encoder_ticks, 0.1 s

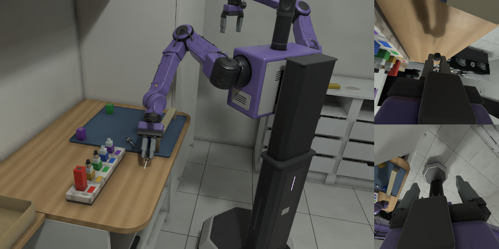R joints 132 29 80 85 78 132 -171, 465 -103 418, 0 0 -100, 0 -100 0, 94. L joints 107 -5 -55 137 82 -20 -141, 96 549 61, -50 39 -77, -61 -79 0, 19. Torso joints 736. Base. Camera -779 986 704, 73 -51 -46, -54 -84 6
3551,2373,2962,3011,2935,3544,108,94,3270,1993,1425,3603,2984,1817,448,19,736,0,0,2048

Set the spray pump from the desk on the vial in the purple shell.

3551,2373,2962,3011,2935,3544,108,94,3398,2091,1288,3551,2936,1622,455,13,736,0,0,2048
